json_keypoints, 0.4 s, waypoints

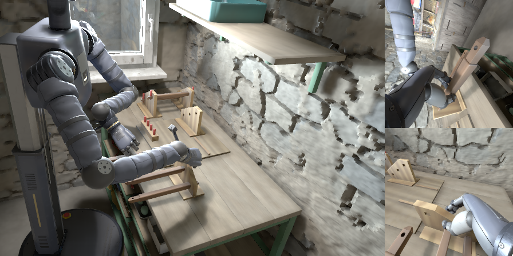R 537 -96 119, -18 52 -84, 94 34 1, 13, tips 16 32 124, 24 60 126, 7 60 125, -10 43 56, -22 42 51. L 317 -111 146, 54 20 -82, -38 92 -2, 17, tips 15 -29 124, 24 -61 125, 6 -62 125, -10 -43 56, -22 -42 51. Base. Camera 368 -1132 907, 14 85 -51, 99 -10 12
{"right": {"points": [557.9, -158.8, 219.2, 521.0, -102.0, 118.8, 552.1, -90.9, 119.0], "thumb": [15.7, 31.8, 124.0], "index": [23.7, 59.6, 125.8], "middle": [6.8, 60.2, 125.1], "ring": [-9.8, 42.8, 56.0], "little": [-21.7, 41.7, 50.7]}, "left": {"points": [252.4, -135.3, 243.5, 310.2, -93.8, 145.1, 324.4, -128.2, 146.0], "thumb": [15.3, -29.1, 124.4], "index": [24.4, -61.0, 125.5], "middle": [6.2, -61.7, 125.0], "ring": [-10.0, -42.6, 55.8], "little": [-22.0, -42.2, 50.6]}, "base": [0.0, 0.0, 0.000]}

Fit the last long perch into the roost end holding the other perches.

{"right": {"points": [557.5, -158.7, 216.5, 526.1, -100.1, 116.1, 545.4, -93.2, 116.1], "thumb": [16.3, 45.8, 120.0], "index": [22.1, 50.4, 122.8], "middle": [6.2, 53.4, 122.3], "ring": [-10.0, 42.6, 56.0], "little": [-21.0, 40.9, 51.1]}, "left": {"points": [284.1, -135.7, 226.9, 344.9, -101.6, 128.6, 353.5, -122.6, 129.2], "thumb": [16.8, -43.9, 120.4], "index": [22.8, -52.6, 122.7], "middle": [6.0, -56.3, 122.0], "ring": [-10.5, -42.1, 56.4], "little": [-21.6, -42.2, 50.5]}}
